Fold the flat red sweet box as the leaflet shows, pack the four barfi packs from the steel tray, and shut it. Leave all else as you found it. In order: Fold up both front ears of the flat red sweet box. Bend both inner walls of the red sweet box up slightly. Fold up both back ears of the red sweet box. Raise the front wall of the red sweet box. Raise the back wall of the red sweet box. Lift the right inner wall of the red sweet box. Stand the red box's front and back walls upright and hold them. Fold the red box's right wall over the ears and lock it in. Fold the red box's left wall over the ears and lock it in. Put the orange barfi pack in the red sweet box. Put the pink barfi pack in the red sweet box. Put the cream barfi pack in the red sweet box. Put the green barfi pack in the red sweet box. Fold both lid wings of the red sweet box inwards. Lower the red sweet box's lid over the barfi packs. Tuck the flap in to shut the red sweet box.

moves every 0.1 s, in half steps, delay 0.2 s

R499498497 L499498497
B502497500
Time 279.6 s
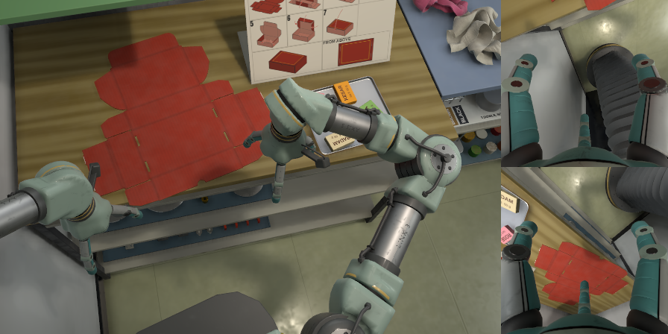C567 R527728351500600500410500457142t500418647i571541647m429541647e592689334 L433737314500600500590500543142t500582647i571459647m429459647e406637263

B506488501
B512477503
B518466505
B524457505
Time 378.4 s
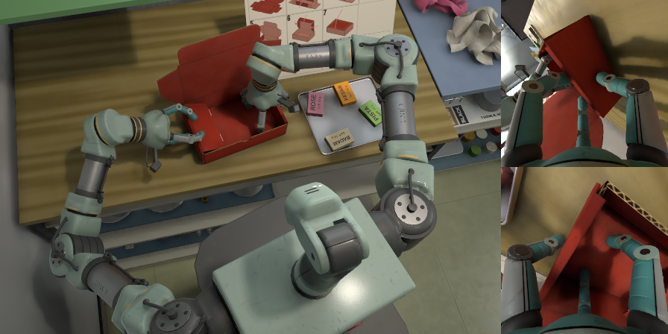C567 R522773409503600501409503459072t500457646i538524647m461522646e589703401 L476763389574559532446581476045t500530647i526482647m476482646e421747303

R509518501i501496501m502497501 L519510507471500564500t500499500
Ri500496501 L517508507472500563500i499505499m499505500
Rm502496500 L515506506477498554500t500500501i498505499m501504499
Ri500495501 L509506505482498543500t500501500i491505499m501500499
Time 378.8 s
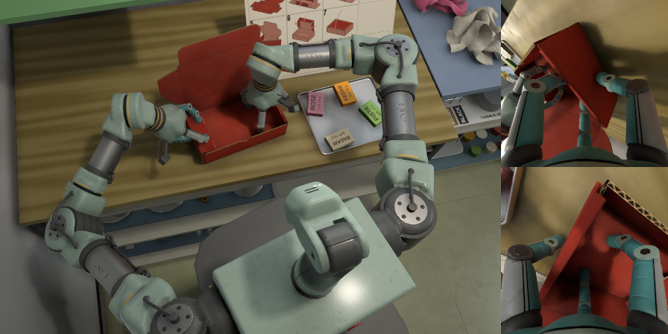C567 R522773409503600501409503459072t500457646i538524647m462522647e589703401 L478766390551583522423555467043t500529647i525486647m474486647e421736313

Ri499494501 L503506502485500533500i489505500m501499500
L500508500485500533500t500500499i489505500
L498508499485500537500t500499500
Ri499493501 L500510500483500541500t500489497i489508493m513507495
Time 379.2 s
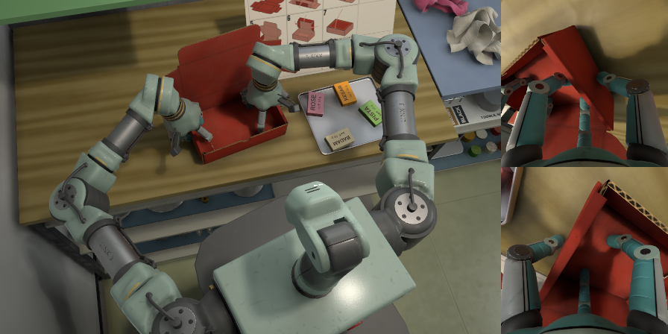C567 R522773409503600501409503459072t500457646i538524647m462522646e589703401 L479768390526596511412528462038t500530647i519488648m475486647e426723325

Rm502496501 L500510500482500543500t500480493i480514486m524513489
Ri498493501 L499508502484500535500t500475489i474518480m529516483
Ri498492501 L496506500488498528500i478518483
Lt500479490i483517486m516515489
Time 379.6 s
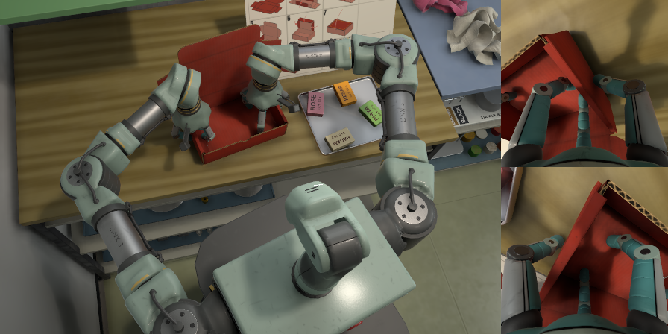C567 R522773409503600501409503459072t500457646i538524647m462522647e589703401 L479770390505600502408505460021t500523645i509488644m487488643e432716332

Ri498492500m502496500 L497502498498500508500i485514488
Lt500484492i485511489
Rm502498500 Lt500484492
Li484511488m514509491
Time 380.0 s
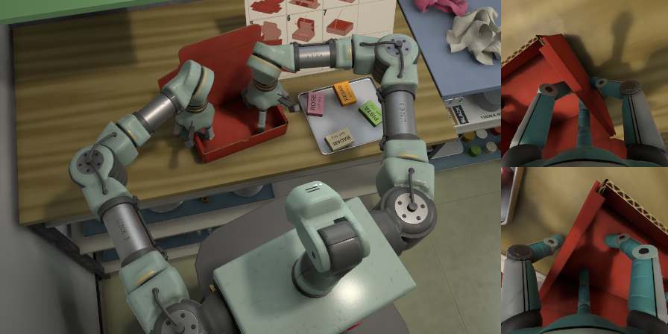C567 R522773409503600501409503459070t500457646i538521647m463520647e589703401 L478771390496600498409495460004t500516643i504496640m493495639e436712336

Rm502499500 Lt500483492i484512488m515509491
Ri498494501 Lm515509490
Lt500483491i483512487
L500500500t500482490m516510489
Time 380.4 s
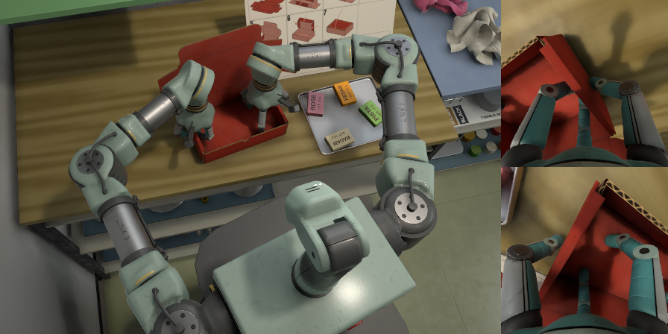C567 R522773409503600501409503459070t500457646i538521646m463520646e589703401 L478770390496600498408495460004t500516644i503496641m493495640e436712336

Rm502500501
R508508498
R510492499i498495501
R509460501
R509420501
R505386496502498501500i501503499m500500499
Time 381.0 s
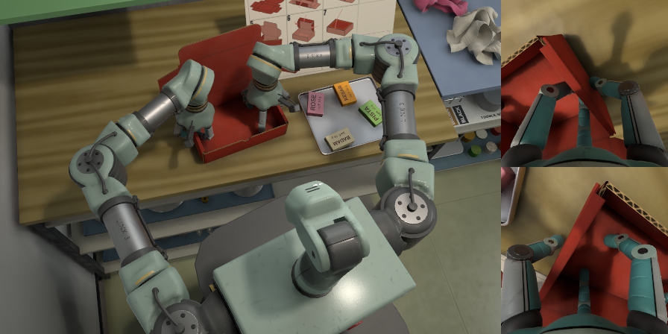C567 R522773409504600501409504459069t500457646i537518647m462522647e590702401 L478770390496600498408495460004t500516644i503496641m493495641e436712336

R503372488502496504500i501505499m499501499
R494386464507482520500 L500500496
R482412432512464539500
R475442404516450556500
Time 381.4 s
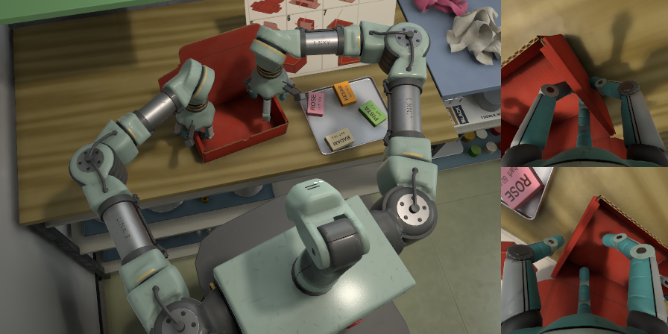C567 R524757409503600502409504458068t500457646i536519647m464521647e592693401 L478770390495600498408495460004t500516644i503496641m493495641e436711336

R469458391518442564500
R451478394519442562500
R429500404518448557500e521560496
R408522416513454549500e484568504
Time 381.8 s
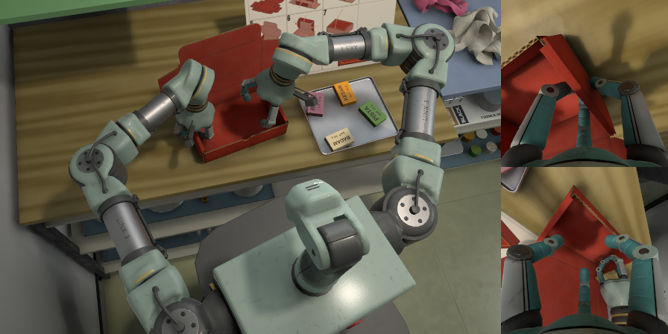C567 R518744393469595508428482433070t500457646i537521647m463521646e606695398 L478770390495600498408495460004t500516644i503496641m493495641e436712336

R397536430510462543500e456576507
R409550446507472532500e450576505
R432566462506482522500
R459568476
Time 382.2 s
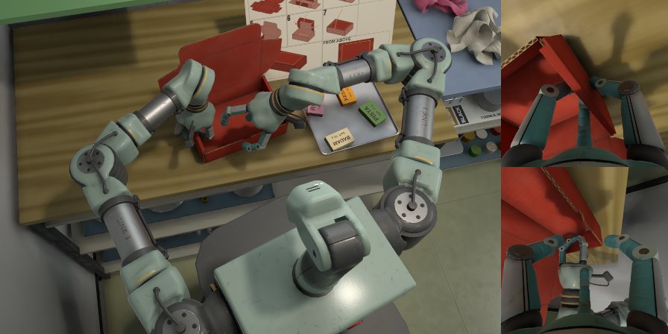C567 R504746381444582505453473416070t500457646i537521647m463521646e603704399 L478770390496600498408495460004t500516644i503495641m493495641e436712336

R476560486
R486540492
R494520494
hold
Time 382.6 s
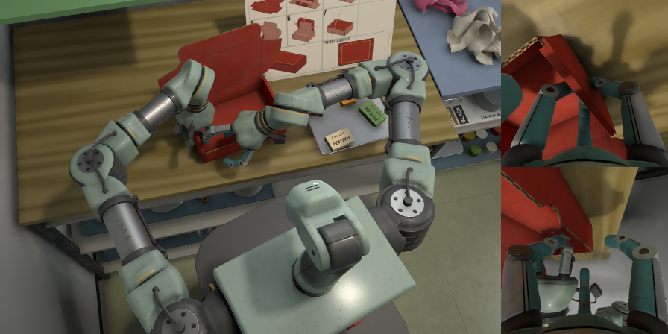C567 R494757376436577502463471412070t500457646i537521647m463521646e598715399 L478770390496600498408495460004t500516644i503496641m493495641e436712336

hold
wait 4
R497498498
hold
hold
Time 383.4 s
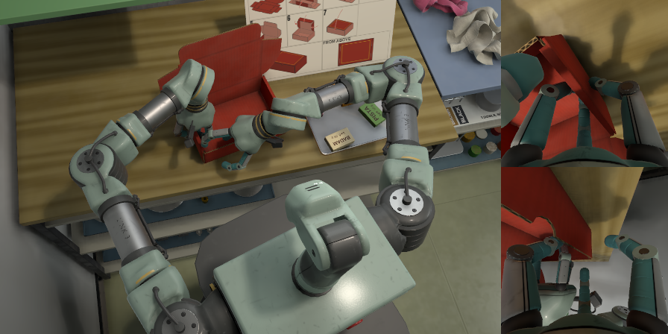C567 R494760375436577502463471412070t500457646i537521647m463521646e597718398 L478770390495600498408495460004t500516644i503496641m493495641e436712336

R499498497
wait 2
R499504497
R498512499500498500500 L499502497
R497518501 L499504497
R497522501 L499506497
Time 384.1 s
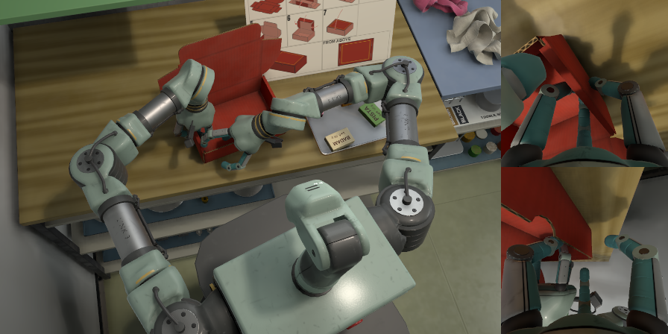C567 R493760375436577502463471412070t500457646i537521647m463521646e597718398 L478770390495600498408495460004t500516644i503496641m493495641e436712336

R501522498 Lt500484492i485511488m514509491
R504522498 L499508497t500485493i486511490m513508492
R508522498 Lt500486493i487510491m512507493
R510524499e509506496 Lt500487493i488509491m511507493
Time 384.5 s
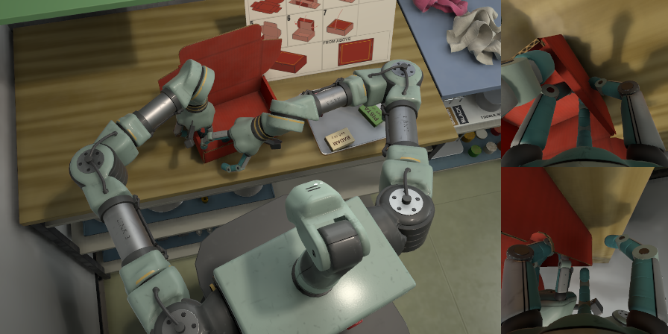C567 R493764376436576501464471412070t500457646i537521647m463521646e597720398 L478770390495600498408495460004t500516644i503496641m493495641e436712336

R510528499e508508495 L499510497t500488494i489509492m510506494
R510530499m507496501 L501512498t500489495i490508493m509505495
R508534498m510494501 L501514498i491508494m508505496
R508536498m515491501 Lt500489495i491507494
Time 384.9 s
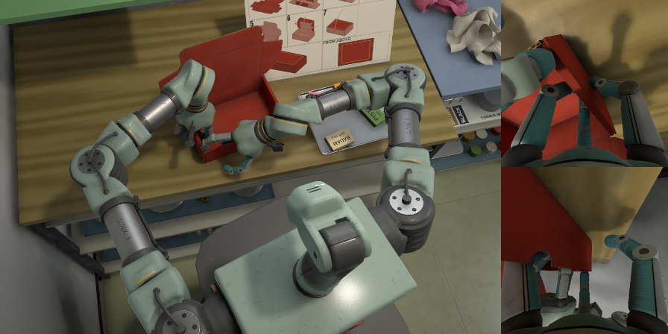C567 R495767376434575502465470411077t500457646i537521647m454527646e601722396 L478770390495600498408495460004t500516644i503496642m493496641e437712336

R507538500m519489500 L501514498t500490495i492507494
R505538499t500506499i492495499m512493501 L501516498t500490496m507504496
R504536498m513493501 Lt500484492i485511488m515509490
Rm513493501 Lt500482491i483512486m517510488
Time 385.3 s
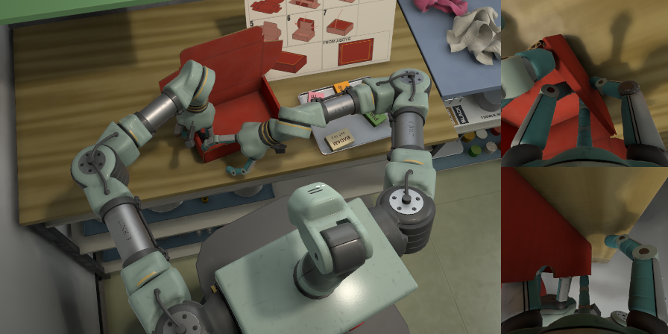C567 R496769376432573502466470411082t500457646i537521647m447530646e603724395 L478771390495600498409495460004t500516644i504496642m492496642e437712336

R502532497 Lt500481490i482512485
L499514497
hold
hold
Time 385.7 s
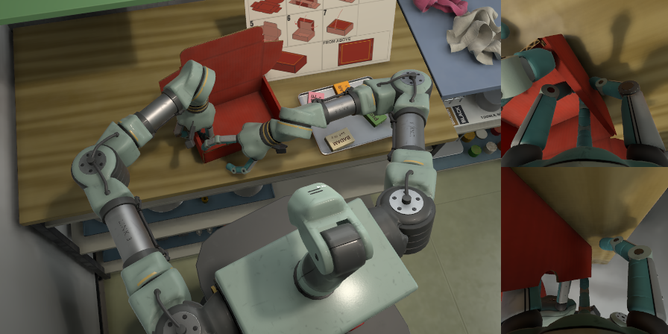C567 R497770376433574502466471410075t500463645i529517646m443532644e603724395 L478771390495600498409495460004t500516644i503496642m493496641e437712336

R495516497 L499510497t500478488i479515481m521512484
R489502496 L499504497t500476486i476516478m523514481
R484484495 L499500497i476516477m524514480
R480466495 L500496496t500481490i481513484m518511486
R484450495t500494501i508505501m517489501e467458517 L500496496500500500500t500494497i493505495m506504496
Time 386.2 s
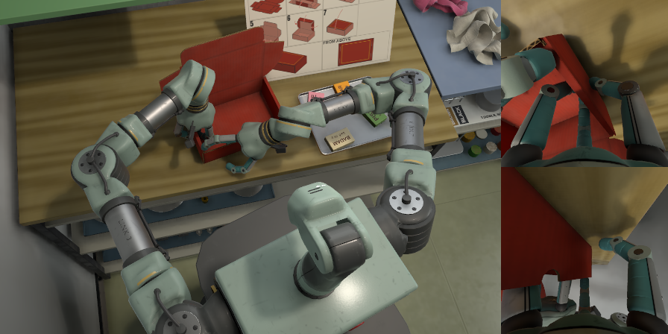C567 R496769376433575501465470411072t500463645i529517646m447531645e602724396 L478771390495600498408495460004t500515644i503496642m493495641e437712336

R489434496m514490500 Lt500501500i501500500m499500500
R498428496m507495500 Lt500503500i502499500m498500500
R500450496m501499500 L499498497t500503500i503499500m497499500
L499498497t500504500i503499500m497499500
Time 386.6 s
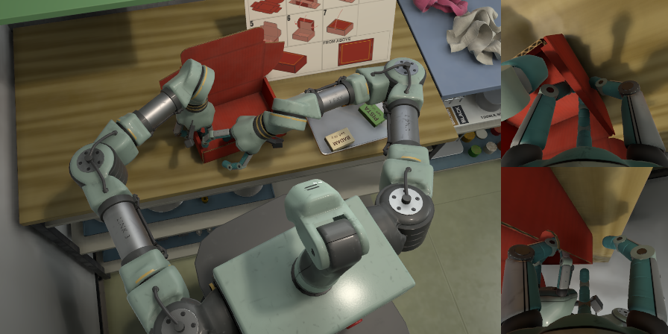C567 R494761376435576501464471412067t500458646i535520647m464521646e598719398 L478770390495600498408495460007t500517644i505495642m492494642e437711336

Rm498501500 Lt500515501i517491503m486492503
Lt500518502i522489504m481490504
Lt500512502m483491504
Lt500504501i512495501
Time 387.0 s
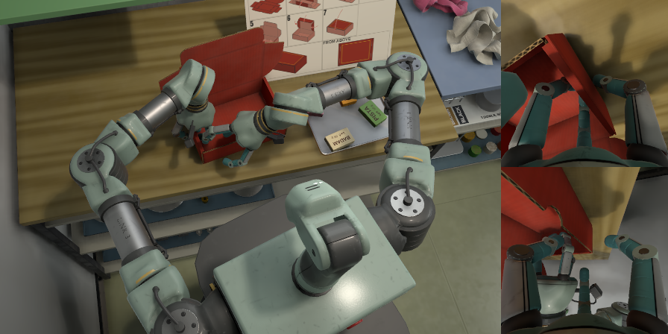C567 R494757376436577501464471412069t500457646i537521647m463521646e598715399 L478771390495600498408495460034t500531645i518488645m481488644e437711336

R499478497 Lm495497501
R501450498t500501500i499499500m501500500 L498498496i503499500
R525434513501502498500t500504500i495497500m505498500
R557440529500502496500t500501500i499500500m500500501 L497500498
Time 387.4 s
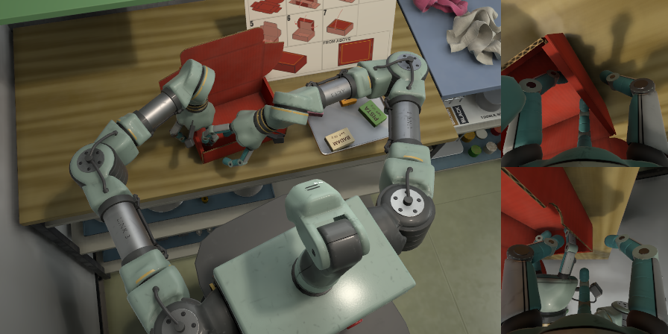C567 R494755376436576501464471412069t500457646i537521647m463521646e598714399 L478771390495600498408495460052t500535647i529483646m471483646e437711336

R594460549499504486500t500505499i493496499m506496499e593452480 L498482496
R620484564496506475500t500501500i501500500m500500501e602448472 L499458497
R634502572496510467500i501500500 L501430498
R639514575495512462500m498501500 L499416497
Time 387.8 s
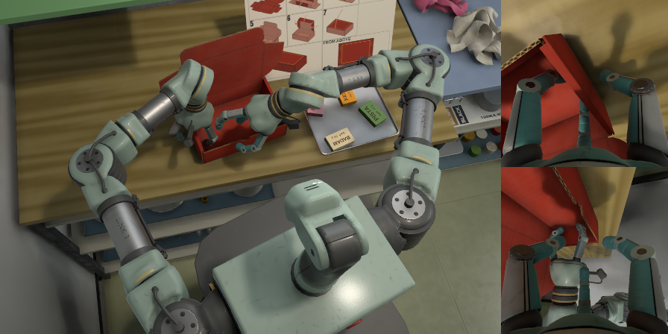C567 R505746382440580502460472412061t500461646i533519646m466519646e606707398 L477769390495600498408495460053t500535647i530483646m470483646e436711336

R639516575496512460500 L493408491503506499500
R639518575496510460500 L486408485507512500500
R639518575496510460500 L468426472519528500500
R640520573496510463500 L451448457529544498500
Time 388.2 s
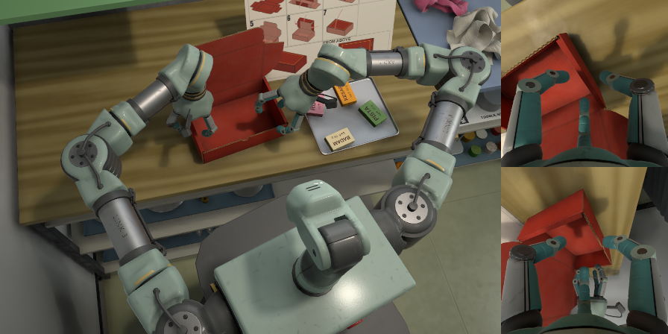C567 R530749396458591503449480416064t500460646i534520646m465520646e623700391 L477755390495600499408495462053t500535647i530483646m470483646e435703336

R640520573495510465500e540484472 L437466446536556498500
R639520575497510466500e533486475 L432476441539560497500
R633518574497510466500e522486483 L432478441539560497500
R627520568498510468500e517494487 L434482443538560499500
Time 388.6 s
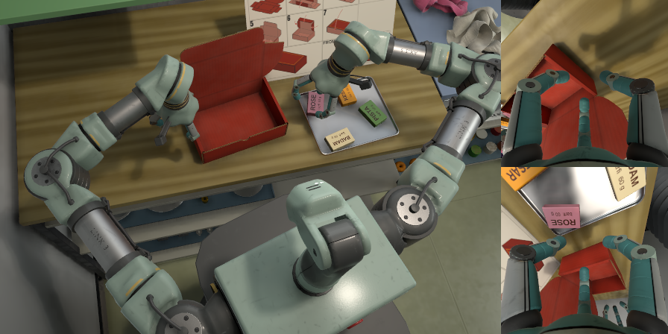C567 R556753409479598501441489420064t500460646i535520646m465520646e633697385 L468746384498599517401501487053t500535647i530483646m470483646e422698326

R604514557499508474500e510492492 L443484450533550499500
R576508540500506481500e501492498 L458484461524538498500
R542504523500502488500e495500504 L475490476514524499500
Re495504504 L487494487
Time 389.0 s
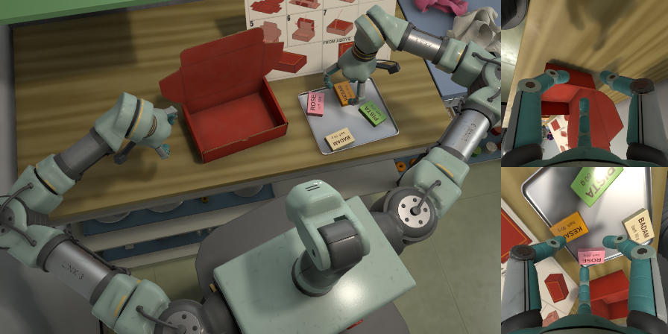C567 R577756421496600500436497423064t500460646i535520646m465520646e638695381 L458743375509592537402501521053t500535647i530483646m470483646e406702306

R505498503
R500498500501500498500
hold
hold
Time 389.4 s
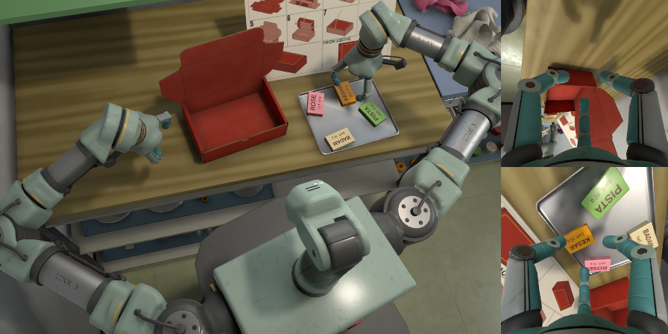C567 R581757423500600500435499424064t500460646i535520646m465520646e638695381 L455742373512591541404500528053t500535647i530483646m470483646e402704299

hold
hold
R498496496 L499498497
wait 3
R500516496500502500500 L498498496
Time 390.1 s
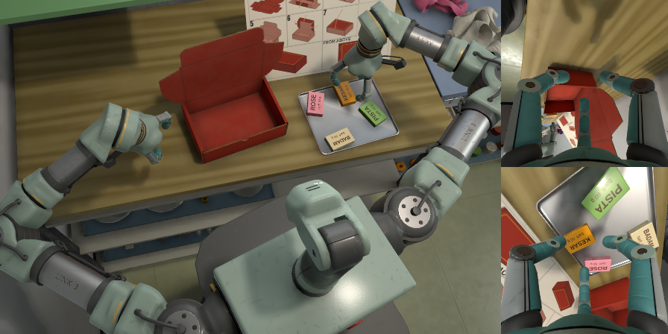C567 R581757423500600500435500424064t500460646i535520646m465520646e638695381 L455742373512591540404500528053t500535647i530483646m470483646e402704299

R500536496
R500558496500504500500
R499564497500504500500
R498558496
R498544496t500504500i496498500m503498500
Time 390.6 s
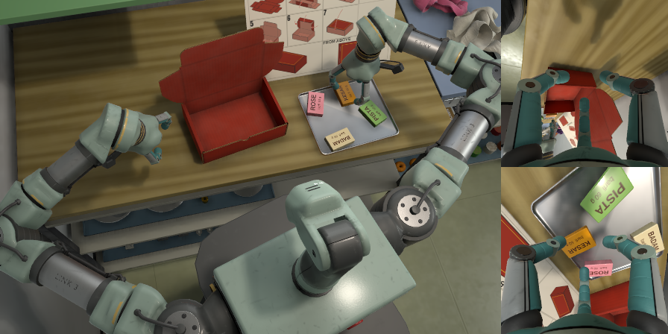C567 R581762423500600500434500425064t500460646i535520646m465520646e638697381 L455743373512591540404500528053t500535647i530483646m470483646e402704298

R499524497t500512500i490494500m510494500
Ri490494500
Rt500501500i499499500m501500500
Rt500502499i497499499m504497499
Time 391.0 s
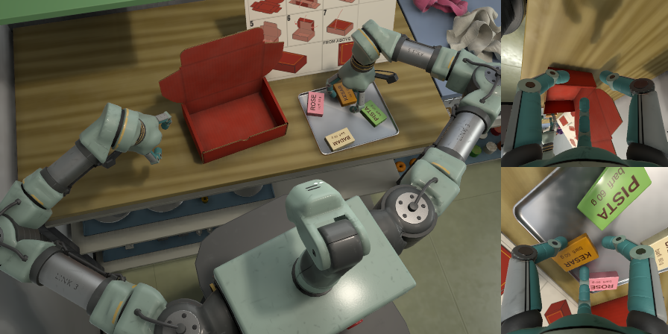C567 R581772423500600499433500425056t500465647i531518647m468518646e637700382 L455743373512591540404500528053t500535647i530483646m470483646e402704298

Rt500505498i494497497m508494497
R499496497t500508497i491495496m510493496
R499480497
R498460496t500510498i494497499m509491497
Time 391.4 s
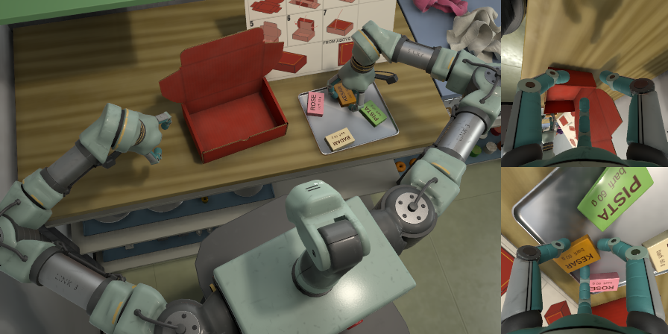C567 R581772423500600500433500425047t500468646i525515646m472517646e637700382 L455742373512591540404500528053t500535647i530483646m470483646e402704298

R497432494t500510498
R489412487
R466414464502498501500
R439430434499496502500e484470511
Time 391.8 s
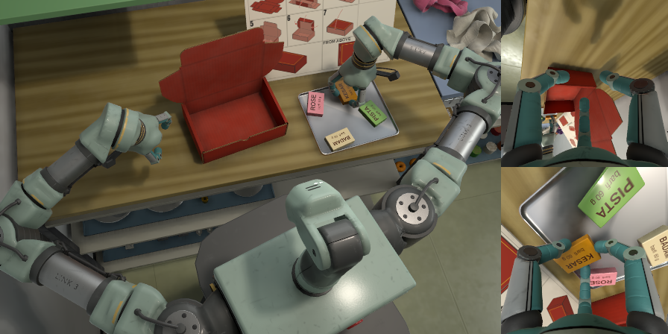C567 R581765422500600500433500426043t500469647i522513645m473517646e638697381 L455743373512591540404500528053t500535647i530483646m470483646e402704298

R413456407498492503500t500509497i495496498m509490496 L499498497
R396474392498492503500
R384486390498492503500
R372490399498492503500
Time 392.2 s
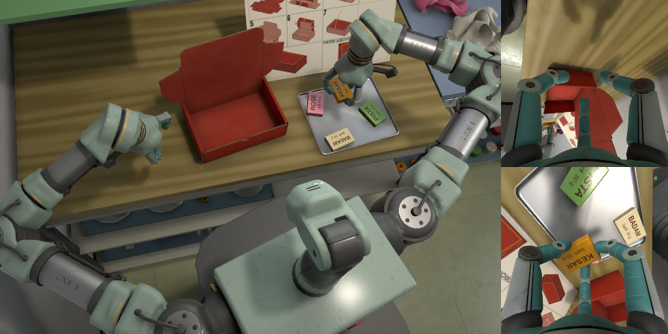C567 R572754413499600500435499424043t500469647i522513645m473517646e636694383 L455743373512591540404500528053t500535647i530483646m470483646e402704298

R359492428498494503500
R348494459498494503500m509489496
R338496488
R336498503
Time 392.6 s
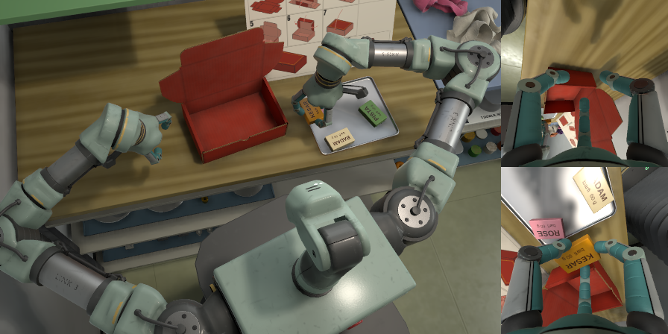C567 R547752396497600499439497421043t500469647i522513645m472517646e615693395 L455742373512591540404500528053t500535647i530483646m470483646e402704299

R335498512e335496532
R339498514501498503500
R346496513
R358498512501498503500
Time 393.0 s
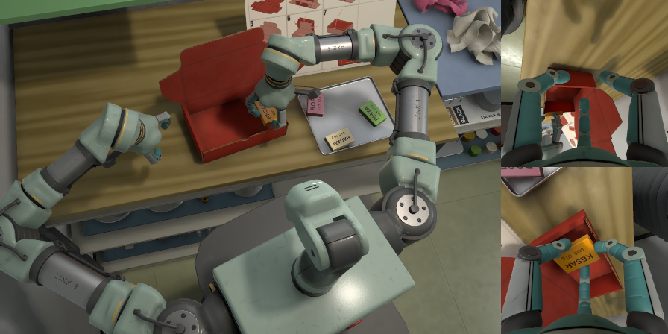C567 R521753396497600498440496420043t500469647i521513645m472516646e594694401 L455743373512591540404500528053t500535647i530483646m470483646e402704299

R392498510
R426498507
R463496504
Ri497497498m508489496
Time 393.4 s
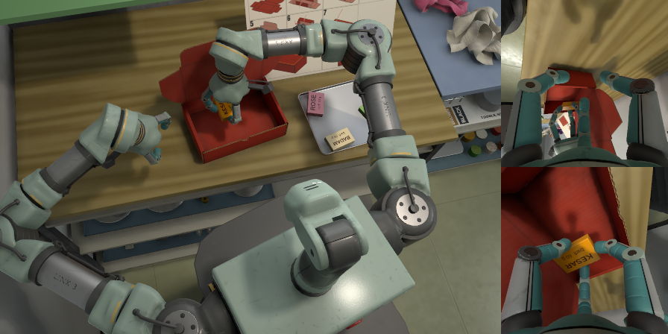C567 R496753399496600498441496420043t500469647i521513645m472516646e569693401 L455743373512591540404500528053t500535647i530483646m470483646e402703298

hold
hold
hold
hold
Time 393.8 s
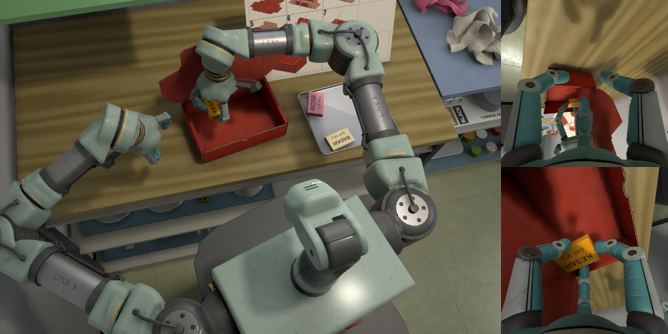C567 R491752400496600498441496419043t500468647i521513645m472516646e564693400 L455743373512591540404500528053t500535647i530483646m470483646e402703298

hold
R504498500
R507498500
hold
Ri498497499
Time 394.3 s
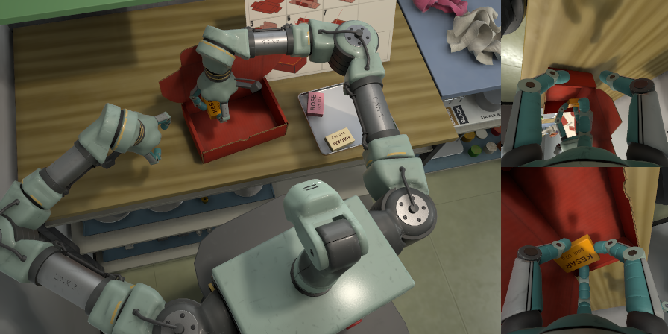C567 R491753400496600498441496420043t500468647i521513644m472516646e565693401 L455743373512591540404500528053t500535647i530483646m470483646e402704298

R501498498
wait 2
R502512497500502500500
R502530497500504500500
R502558497
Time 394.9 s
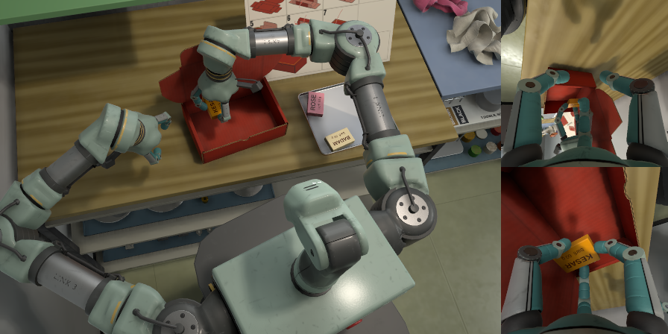C567 R491753400496600498441496420043t500468647i521512644m472516646e565693401 L455743373512591540404500528053t500535647i530483646m470483646e402704298

R502574497
R501576498i499497499
R500562500
R498546499
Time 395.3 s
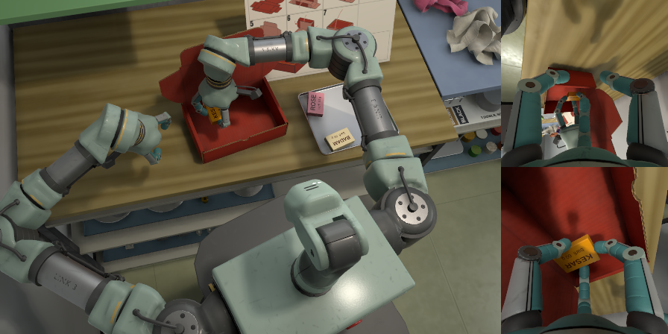C567 R491761400496600498439496421043t500468647i521512644m472516646e564699401 L455743373512591540404500528053t500535647i530483646m470483646e402704298

R498534499t500507498i499498500m507492498
R498520499t500502499i499499500m502497499
Rt500499500i500501500m499500500
Rt500498500i502501500m498501500
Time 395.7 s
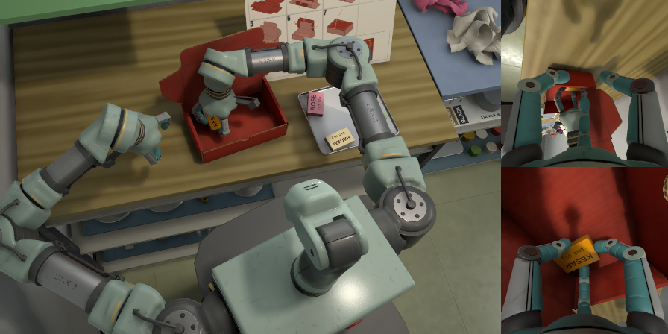C567 R491771400496600498439496420044t500468647i522512645m472516646e564705400 L455743373512591540404500528053t500535647i530483646m470483646e402704298

Rt500497500i503502500m497501500
R503500499t500496500i504502500m497502500
Rt500494500i509505501m494503500
Ri509505501m497502500
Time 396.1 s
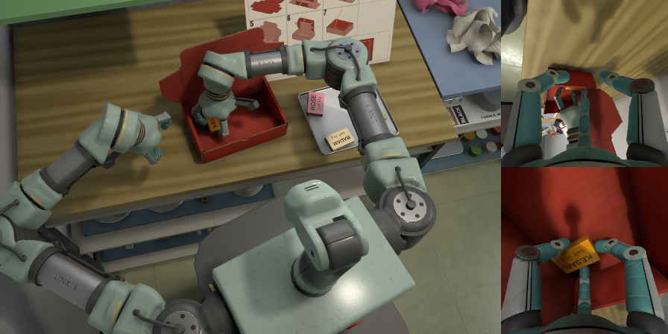C567 R491773400496600498439496421048t500466647i523513645m469518647e563706400 L455743373512591540404500528053t500535647i530483646m470483646e402704298

Ri507504501
Ri504503501
R501494498
R501480498
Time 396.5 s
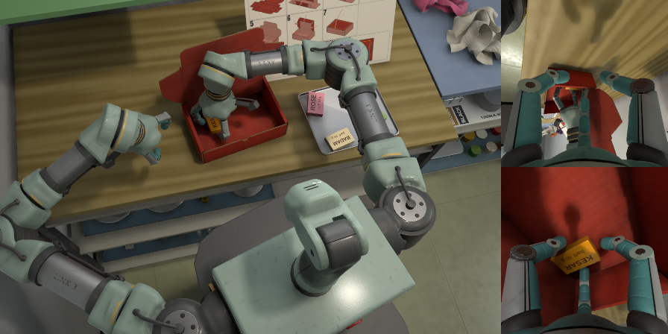C567 R491773400496600498439496421061t500460647i532518646m465520647e564706400 L455743373512591540404500528053t500535647i530483646m470483646e402704298

R501460498
R503426499i501500500
R506402497
R526394495500502500500
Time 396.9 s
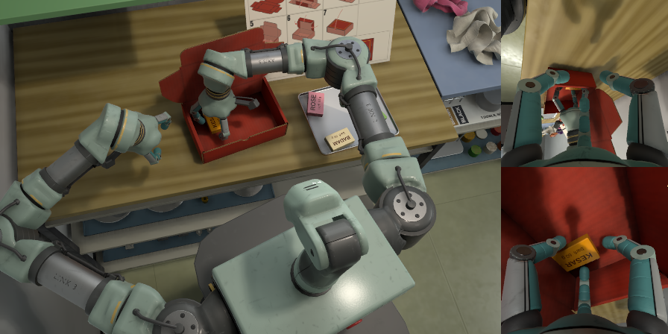C567 R491770400496600498439496421063t500460647i533520646m465520647e564704400 L455743373512591540404500528053t500535647i530483646m470483646e402704298

R556406491
R601438486500504500500
R638470482500506500500
R662490477500508500500
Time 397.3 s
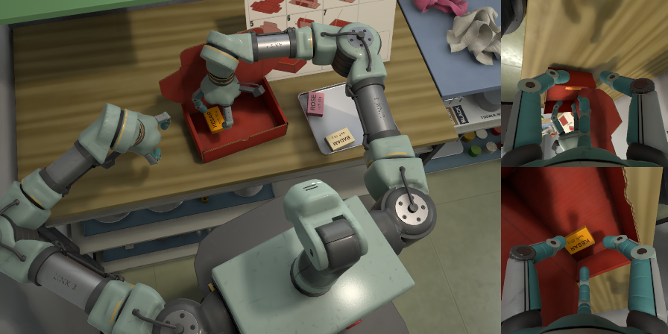C567 R494754399495600498439496421063t500460647i534520646m465520647e568694401 L455743373512591540404500528053t500535647i530483646m470483646e402703298

R669496477498508499500
R669498477499508497500
R666500482499510497500
R658506507500522496500
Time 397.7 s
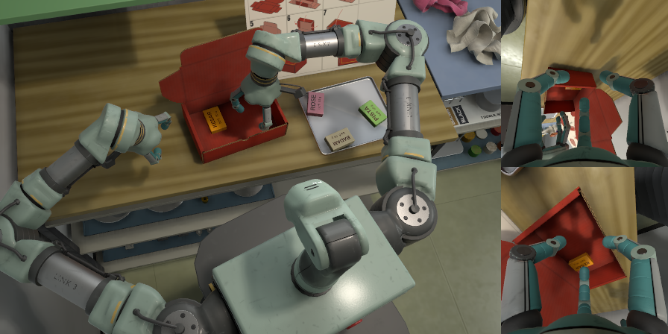C567 R520750396495600499436496424063t500460647i534520646m465520647e593692401 L455743373512591540404500528053t500535647i530483646m470483646e402704298

R643514540500536496500
R608524580500550493500
R571530604500558493500
R538526597501550494500
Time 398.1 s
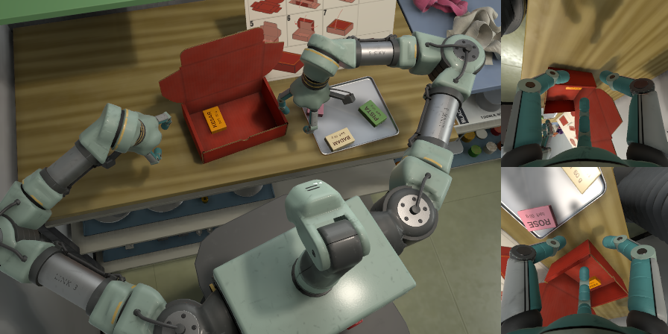C567 R551752398497600500424497435063t500460647i534520646m465520647e624694391 L455742373512591540404500528053t500535647i530483646m470483646e402704298

R521518571500536496500
R509506536502520497500
R504500514
hold
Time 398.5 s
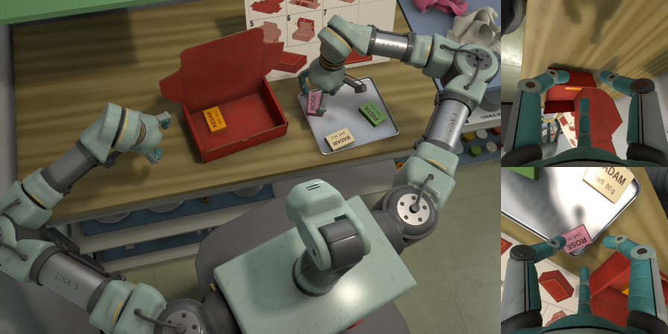C567 R558756413499600499410499457064t500460647i534520646m465520647e625696390 L455743374512591540404500528053t500535647i530483646m470483646e402704298

hold
hold
hold
hold
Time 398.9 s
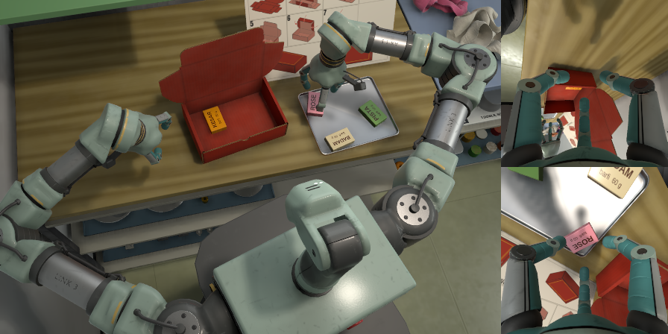C567 R559757415500600500408500460064t500460647i534520646m465520647e625696390 L455742373512591540404500528053t500535647i530483646m470483646e402704298

R498496496
hold
R498496496
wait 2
R499516497
R499536497
